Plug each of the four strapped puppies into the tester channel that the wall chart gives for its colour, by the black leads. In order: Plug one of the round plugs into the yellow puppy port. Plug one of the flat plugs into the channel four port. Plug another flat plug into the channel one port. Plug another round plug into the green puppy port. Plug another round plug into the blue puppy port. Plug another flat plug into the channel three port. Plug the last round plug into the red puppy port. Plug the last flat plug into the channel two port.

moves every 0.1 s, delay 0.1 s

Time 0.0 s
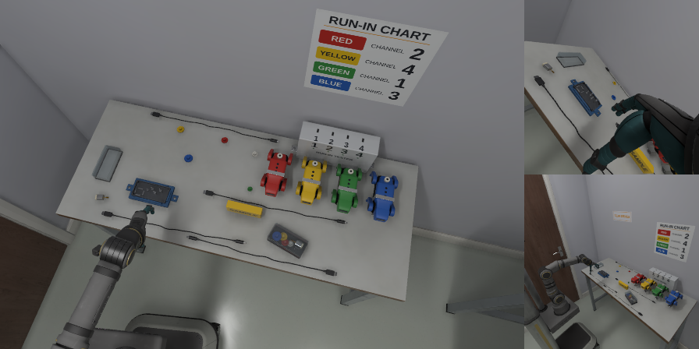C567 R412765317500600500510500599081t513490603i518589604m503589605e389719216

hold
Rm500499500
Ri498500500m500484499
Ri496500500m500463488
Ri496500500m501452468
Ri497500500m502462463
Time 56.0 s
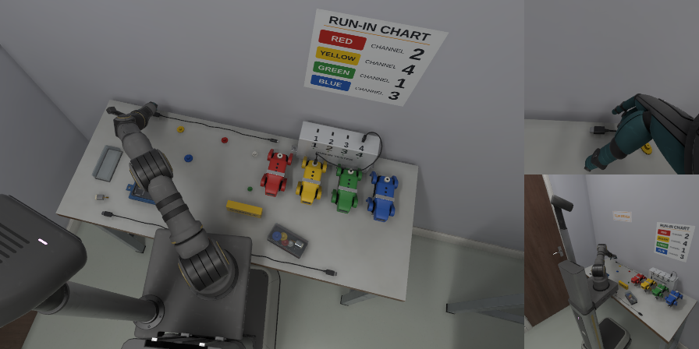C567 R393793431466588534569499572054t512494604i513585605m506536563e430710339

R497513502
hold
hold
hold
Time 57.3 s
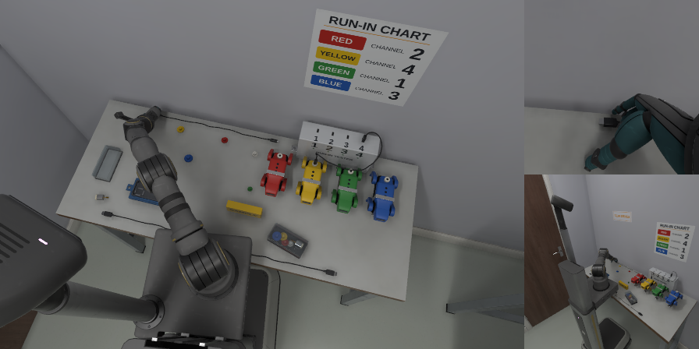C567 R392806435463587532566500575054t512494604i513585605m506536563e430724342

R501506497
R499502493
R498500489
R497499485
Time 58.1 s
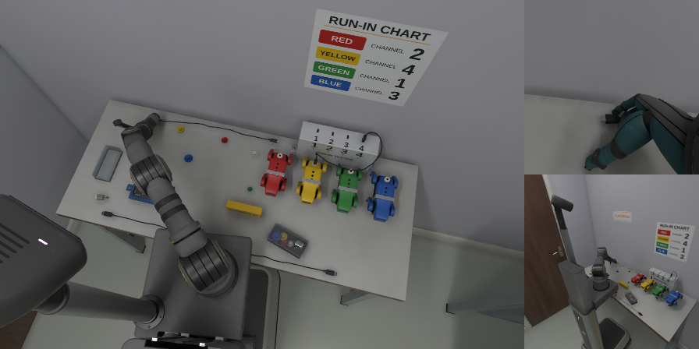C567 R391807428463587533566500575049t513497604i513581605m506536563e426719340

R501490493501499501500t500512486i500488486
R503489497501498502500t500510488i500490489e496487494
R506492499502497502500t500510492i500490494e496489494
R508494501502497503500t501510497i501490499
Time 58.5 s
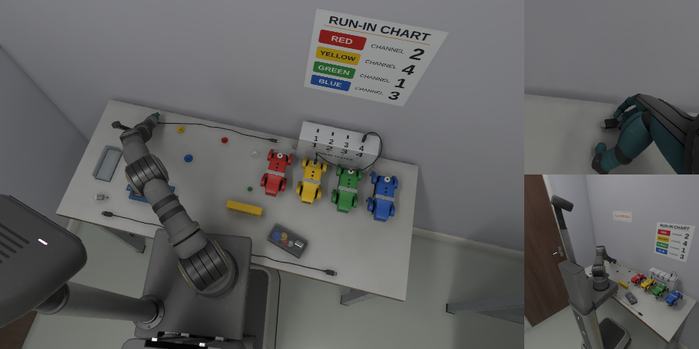C567 R391804426461586533565500576028t513511591i513567591m506536563e425715338

R509497501503496503500t500504499i500498500
R510498501503496504500t501509498i501493498m500500498
R510498501503496504500t500501500i500498500m499500500
R510499500502496504500t500501500
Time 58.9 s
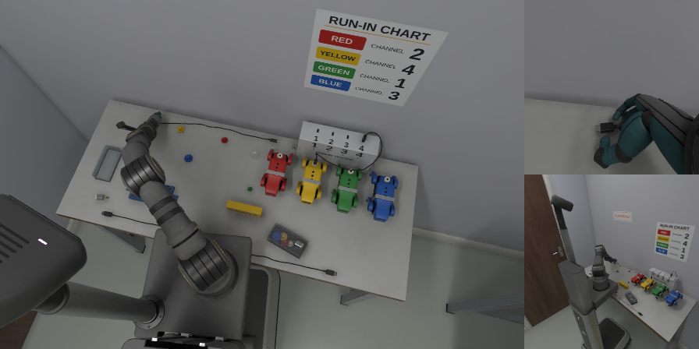C567 R393803427457583534561500579018t514518590i514560591m506537562e424713336

R511499500502496504500t500500501m500500501
R511499500502496504500t500504499i501494498m500500499e504495501
R511499501502496504500t500501500i501500500m501500500
R510499501502496504500i500501500
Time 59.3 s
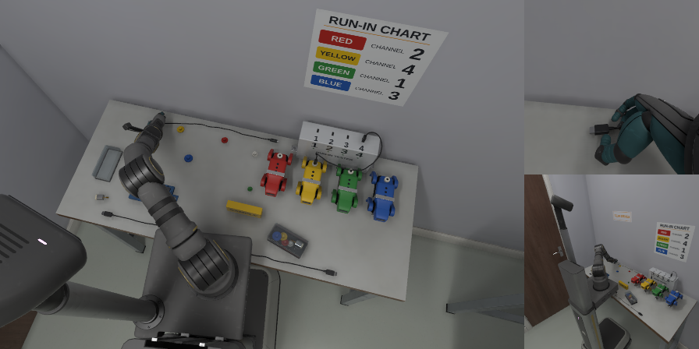C567 R397803427452581534558500582014t514520590i514557591m505536562e424711336

R510499501502496504500m500500501
R510498501503496504500
R510498500503495504500
R509497501503495504500
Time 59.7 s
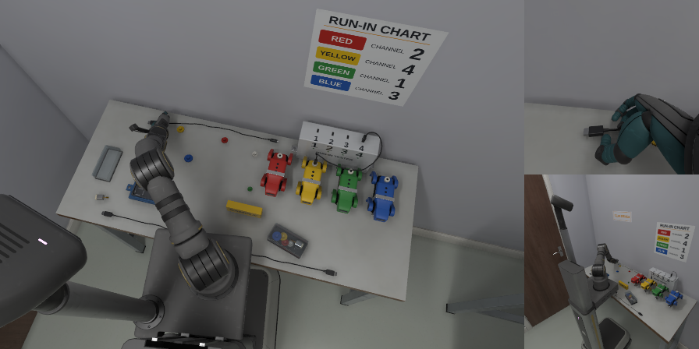C567 R399803427447578534554500584016t514519590i514560591m505536563e430710339

R508498501502496504500
R506498501502497503500
R504499500501498502500
R503499500
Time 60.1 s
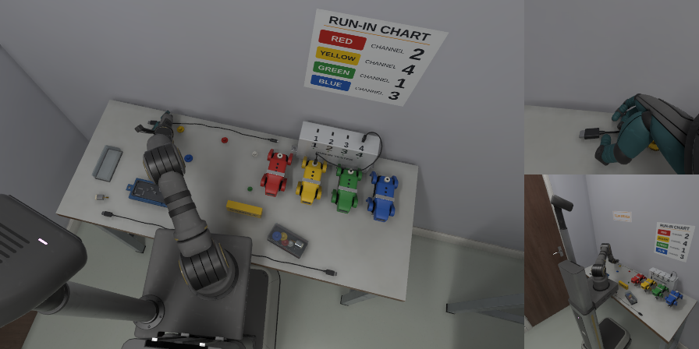C567 R402802427443575534550499586016t514519590i514560591m505536563e439709343

hold
hold
hold
R497503502500495500500
R492507505500490500500
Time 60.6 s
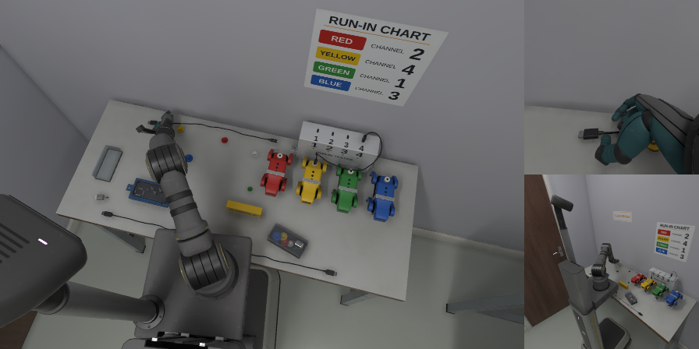C567 R402802427442574534550500587016t514519590i514560591m505536563e440709343

R488512509500484501500
R485514511500481501500
R487515510500482501500
R490514509500486500500
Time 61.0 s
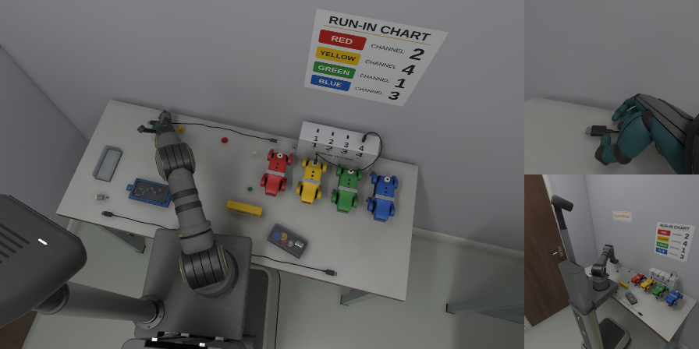C567 R398805429438574525537500593016t514519590i514560591m505536563e445714346

R494511506
R497509503t501502500i500498500
R499506501t501505500i500495500
R500504500
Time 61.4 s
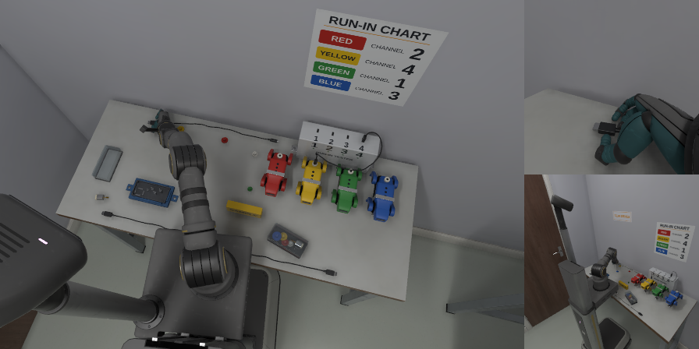C567 R395810431436575517525500597016t514519590i514559591m505536563e449722349

R500503500i500495500
Ri500495500
Rt500501500i501495500
Rt500502500i501495500
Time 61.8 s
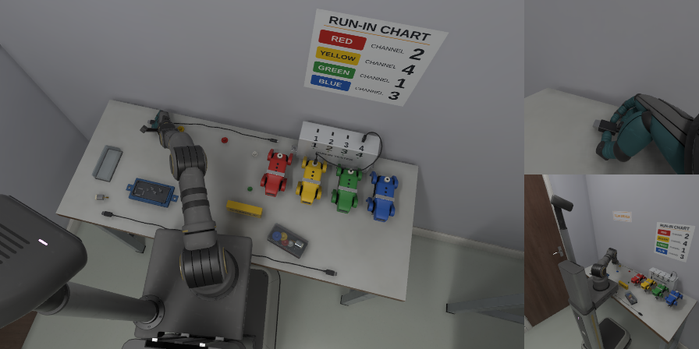C567 R395810432435574517525499597008t515524590i515554591m505536561e449723349

Rt499497500i500495500
Rt500501499i500498499
Rt500506498i501495497m500500499
Rt501512496i502491495m500500497
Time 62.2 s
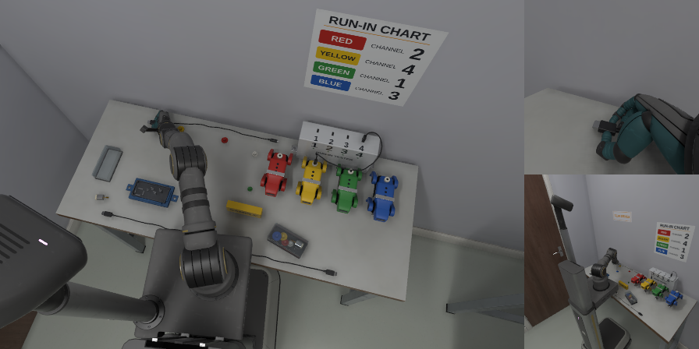C567 R395810432435574517525499597007t515523590i515550592m505536561e449723349

R500501499t501512495i502490494
R500499499t501512495i502489494m500500497
R500495499t501512495m500500497
R500489499
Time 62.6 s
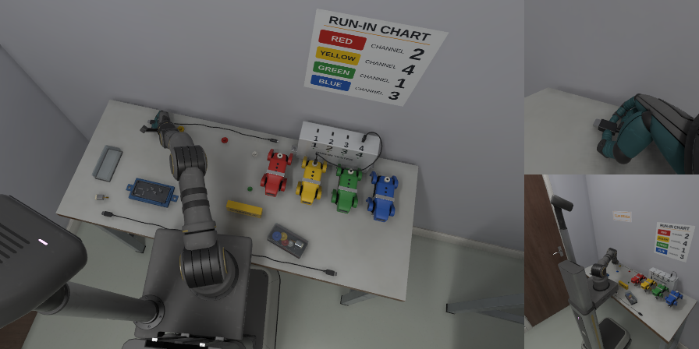C567 R395810431435574517525500597005t515526590i515550591m505536558e449722349

R501481500t500508496i501492496m500500497
R501474500t500505498i501495498
R501472500m500500498
R501473500m500501498
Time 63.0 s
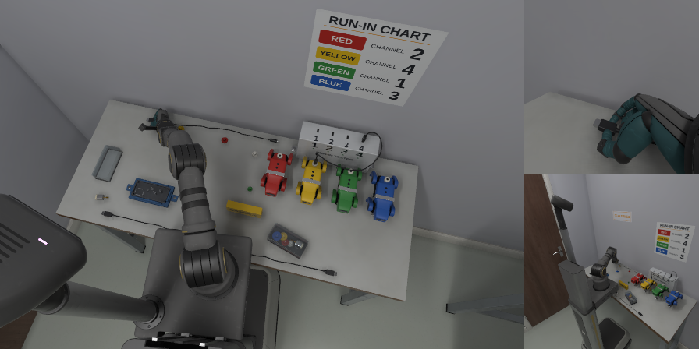C567 R395806431435574517525500597005t515526590i515550591m505536555e449718349

R501481500
R501489500
hold
hold
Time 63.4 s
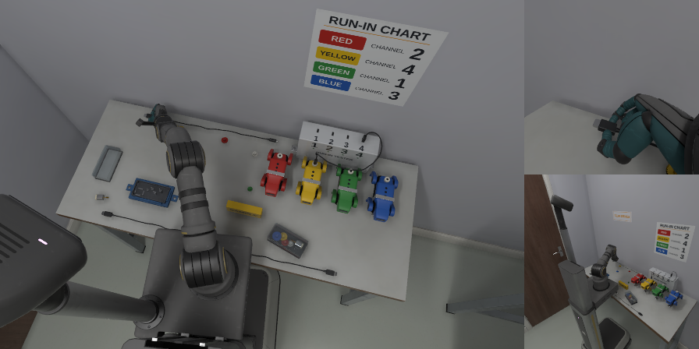C567 R395799431435574517525500597005t515526590i516550592m505537553e450713347

hold
hold
hold
R500500500
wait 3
R503494499500500498500t500506498i500494497
R506488498500501495500i501493497
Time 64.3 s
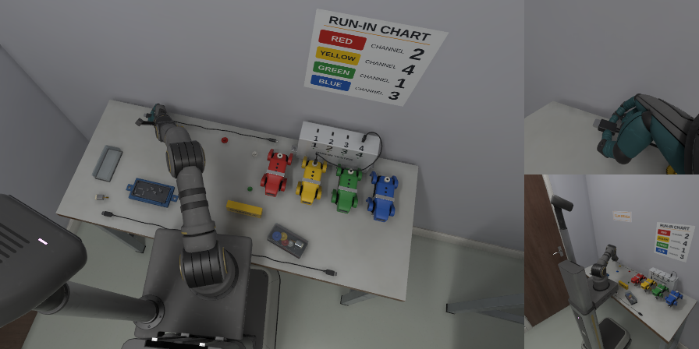C567 R395799431435574517525500597005t515526590i516550592m505537553e449713347

R509481497501502491500t500507497
R511477496502503488500
R514472496502503486500
R517467496502504484500t501508496i501492495
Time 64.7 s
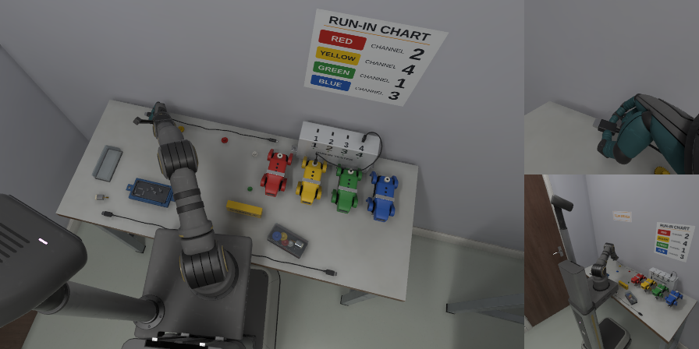C567 R397794431442579518526497596005t515526590i515550592m505537553e445707344

R521460495502504481500t501510496i501490495
R524454494501505479500t501512495i502489494
R527449494501505478500t501513494i502488493
R530446493500505477500t502514493i503487492
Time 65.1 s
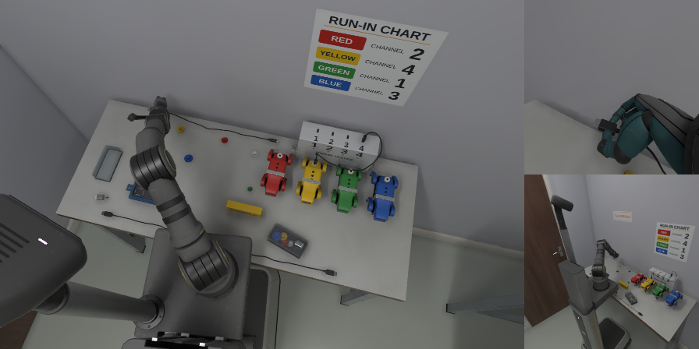C567 R404783429459589522529490595005t515526590i515549592m505537553e433697333

R532444493500504477500t502515492i502486491
R534443492499504477500i498486491
R537443492498503478500
R540444491497503479500
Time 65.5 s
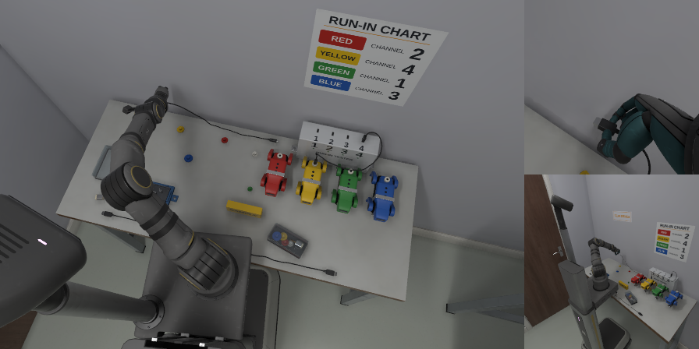C567 R416764426487597522530482594005t516526590i515549591m505537553e422691318

R542445491497503480500
R544447490497503481500
R544449490497502482500
R545450490497502483500
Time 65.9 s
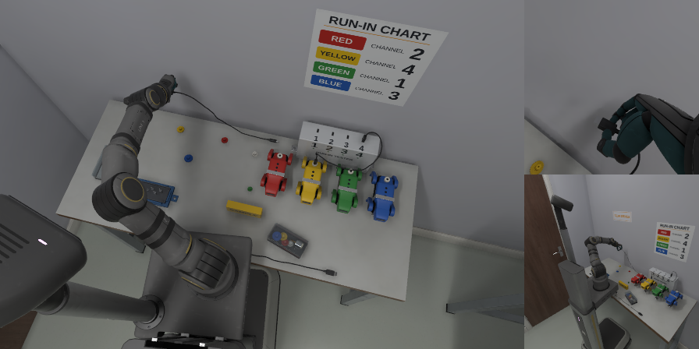C567 R428748423506598520528479594005t516526590i515549591m505537553e422687313

R545452490497502484500
R543456490498502486500
R531469493498501490500
R518483496
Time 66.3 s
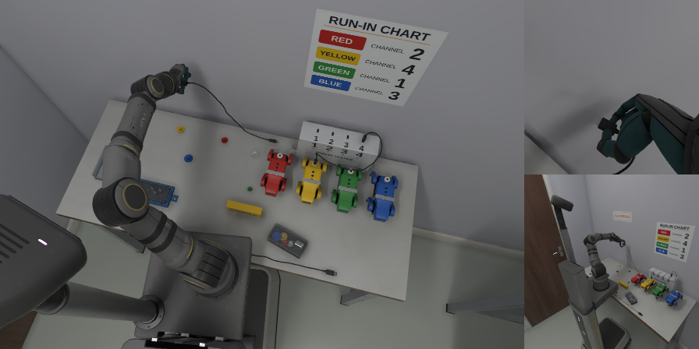C567 R444731419525595516526477594005t516526590i515549591m505537553e426681308

Rt501513493i503488493
Rt500509496i502492496m500501499
Rt500506497i501494497
hold
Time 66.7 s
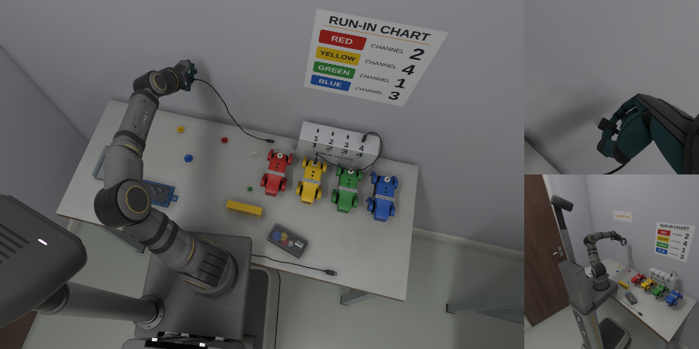C567 R447728418528595515526477594005t516526590i515549592m505538553e427680308

hold
Rt500507497
hold
hold
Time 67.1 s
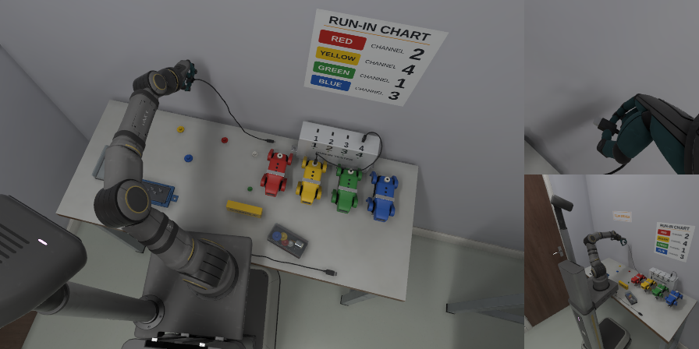C567 R447728418529595515526477594006t515526590i515549592m505538552e427680308

hold
hold
R506495499
R512490497t500508496i501493496
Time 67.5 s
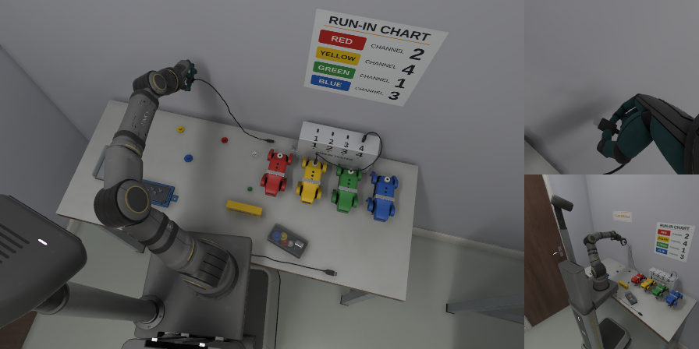C567 R447728418529595515526477594006t515526590i515549592m505538552e427680308

R518485495501500500500
R522481493
R525476491502501501500
R526472488
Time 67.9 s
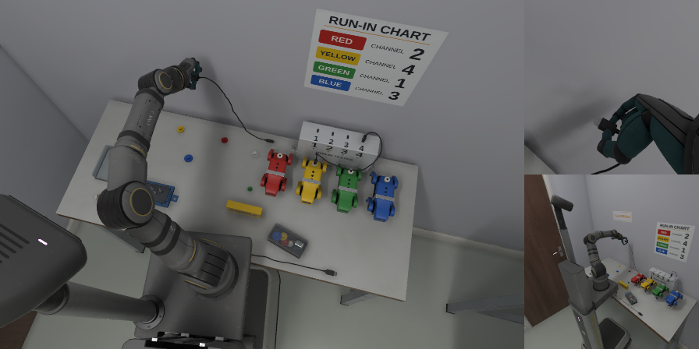C567 R452723416529594516526476594006t515526590i515549592m505538552e430678306

R524469485502502501500
R521468483501502500500
R515469480501503499500
R508472479501504499500t501509496i502491495
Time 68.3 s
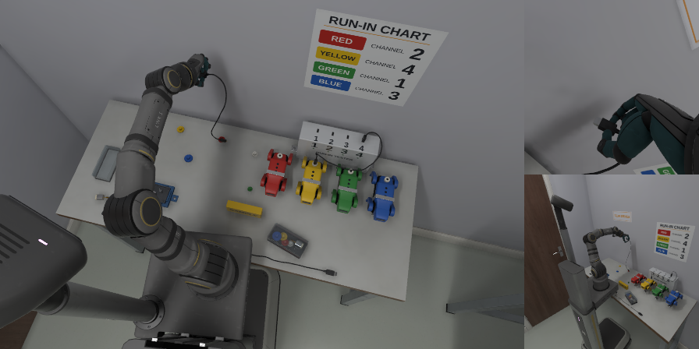C567 R460712410528594517528475593006t515526590i515549592m505538552e436673299

R499476477502504499500
R492480477502505499500t501511495i502490494
R486486476501505498500t501513494i502488493
R481490476501506498500t501514493i503487492
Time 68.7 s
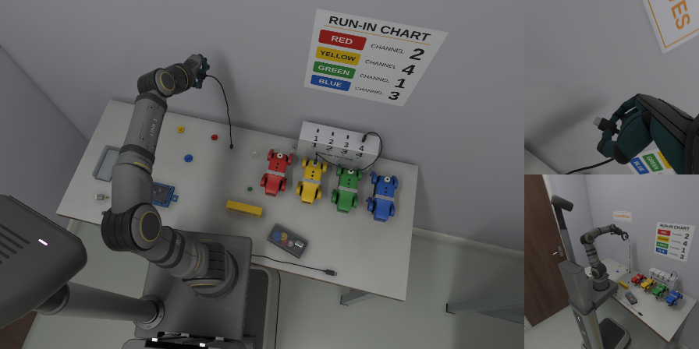C567 R459706404530594518532472591005t515526590i515549591m505538552e436672293

R476495476501506498500t501516492i503485491
R473499477501506498500t501518490i502484489
R475504480500506497500
R478509484500506497500t502516492i503486492
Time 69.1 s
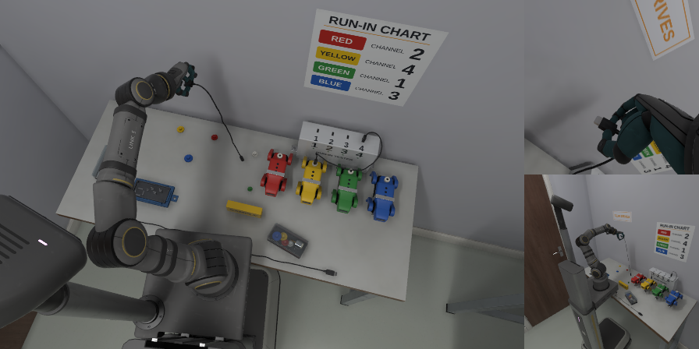C567 R450704395534592517537470588005t515526590i515549591m505538552e428675285

R484516490499506496500t501511495i502490495
R490521496499507496500t501508497i501493497e483512500
R498526501499507495500
R505530506499506495500t501508496
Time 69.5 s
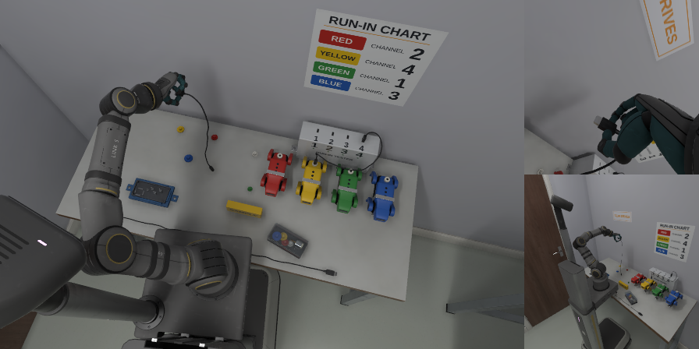C567 R445709393539591514542469585005t515526590i516549591m505538552e423679284

R514533510498506494500
R523535513497505493500
R532534514496505492500
R539533515495504491500
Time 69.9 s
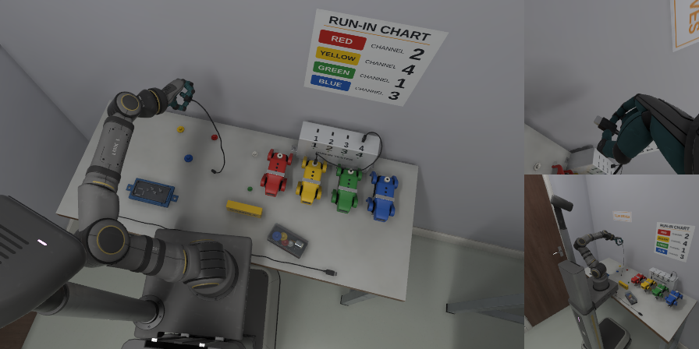C567 R450720395546588509545468583005t515526590i515549591m505538552e417683288

R548530516495504490500t501510495i502491495
R554529516494503490500t501512494i502490494
R560528515493502489500t501514493i503488493
R562527514493501489500t501515492i503487491
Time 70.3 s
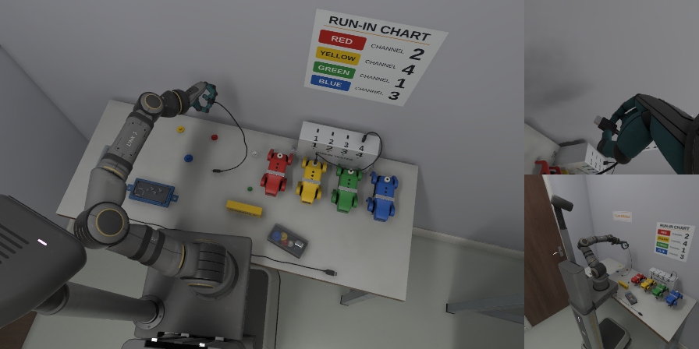C567 R468731400557582500545468584005t515526590i515549591m505538552e415688301

R564526511493501489500t501517491i503485491
R565525508493500490500t502518490i504485490
R566525503493499490500
R566524499493497490500
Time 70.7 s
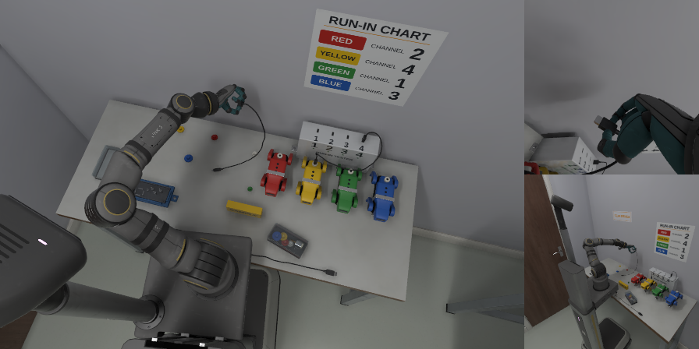C567 R487738403566575494543470585005t515526590i515549591m505538552e416692311

R566523495492496490500
R566522493492496491500
R566522491492496491500
R565522491493496491500
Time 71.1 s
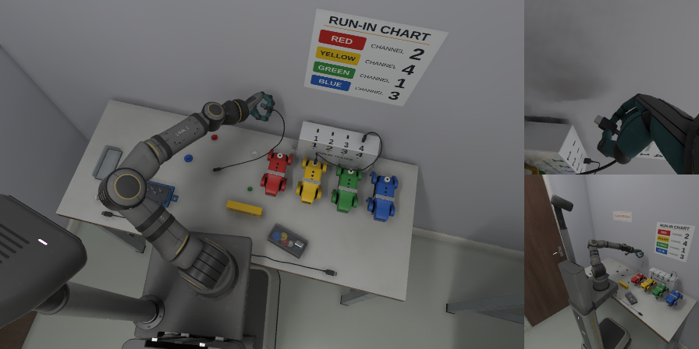C567 R509746401574567490536474589004t515526590i515549591m505538552e419696321

R561522492493496492500
R556522493494496492500
R550522496495496493500
R545521497495496493500
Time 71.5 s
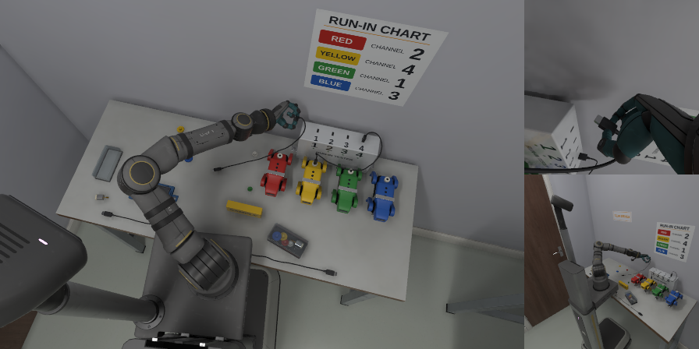C567 R529753398580559488530478593004t516526590i515549591m505538552e425704332

R538521500496497494500
R532520501496498495500
R525518502497498496500t500514493i502488494
R521515502498498497500t500509496i502492497
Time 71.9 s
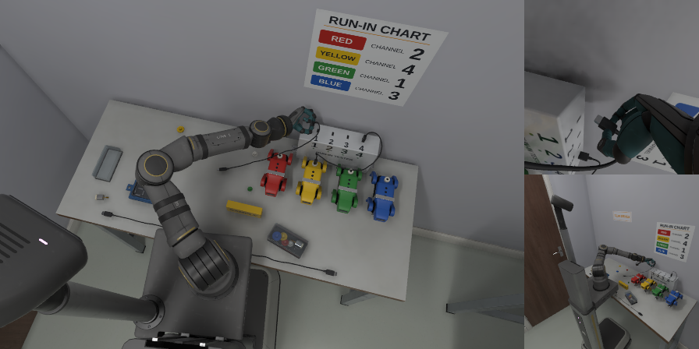C567 R541760398584552487526481595004t516526590i515549591m505538552e430715341

R516511502498498497500t500508496i501494497
R512508502i499493496
R507505501
hold
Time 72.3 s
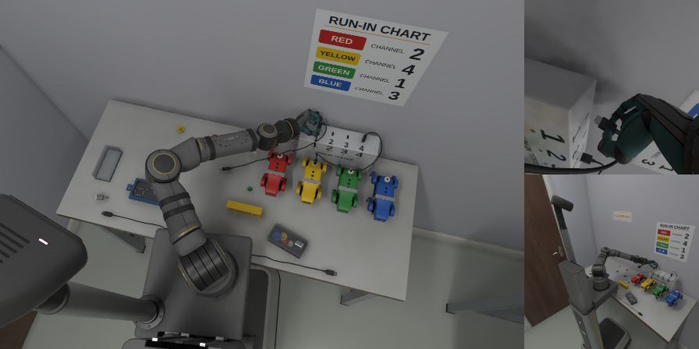C567 R546763399586550488524483596005t515526590i515549592m505538552e433722344

hold
hold
R502502501
R503504501
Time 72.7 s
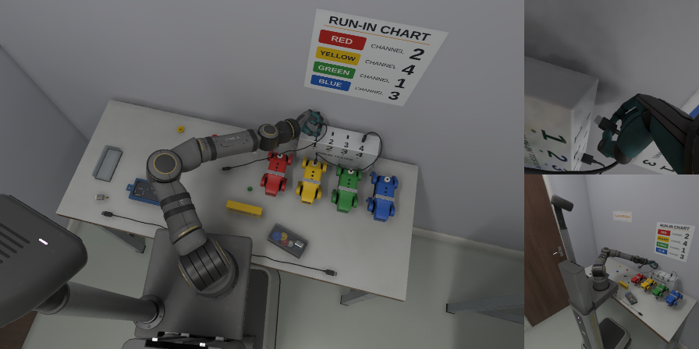C567 R547764399586549488524482596005t515526590i515549592m505538552e434723345

R504506501
R503507501
R501507501
R500507500
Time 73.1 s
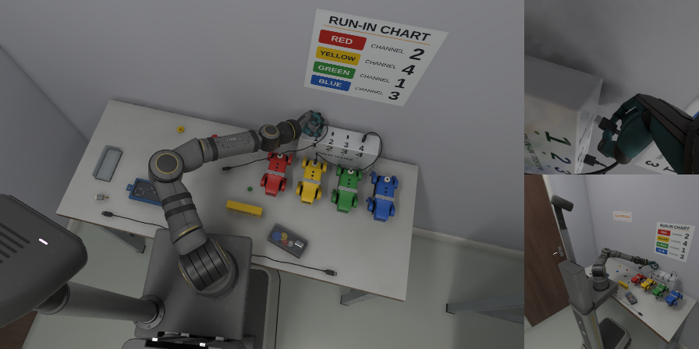C567 R548766399586549488524482596005t515526590i515549592m505538552e435724345

R500506500
R500505500
R499504500
R498503501i502491495
